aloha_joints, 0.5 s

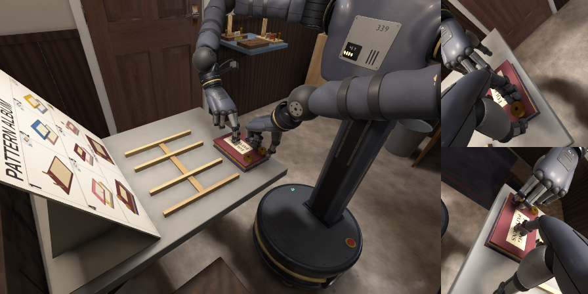R joints 94 53 -118 105 125 -39 -65, 454 -154 36, 2 5 -100, -4 100 5, 96, tips 15 -12 123, 24 106 124, 6 106 125, -10 41 66, -21 39 60. L joints 98 27 -120 111 93 -27 -9, 416 -12 42, 1 1 -100, -5 100 1, 32, tips 15 -23 124, 23 -70 125, 6 -70 125, -10 -40 66, -22 -40 59. Torso joints 689. Base. Camera 800 366 451, -42 -67 -61, -86 51 4
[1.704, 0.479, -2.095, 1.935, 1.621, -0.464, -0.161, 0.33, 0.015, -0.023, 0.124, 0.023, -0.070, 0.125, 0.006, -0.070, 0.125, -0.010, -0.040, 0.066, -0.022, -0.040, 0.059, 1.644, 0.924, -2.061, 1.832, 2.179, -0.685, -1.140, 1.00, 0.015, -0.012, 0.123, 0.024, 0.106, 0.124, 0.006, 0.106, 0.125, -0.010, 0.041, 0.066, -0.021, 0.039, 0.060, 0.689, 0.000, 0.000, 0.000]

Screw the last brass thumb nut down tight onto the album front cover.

[1.406, 0.559, -1.785, 2.103, 0.832, -0.901, 0.830, 0.33, 0.015, -0.023, 0.124, 0.023, -0.070, 0.125, 0.006, -0.070, 0.125, -0.010, -0.040, 0.065, -0.021, -0.039, 0.060, 1.646, 0.894, -2.091, 1.816, 2.137, -0.688, -1.096, 0.92, 0.015, -0.011, 0.124, 0.024, 0.105, 0.125, 0.005, 0.096, 0.128, -0.010, 0.041, 0.066, -0.021, 0.039, 0.059, 0.689, 0.000, 0.000, 0.000]
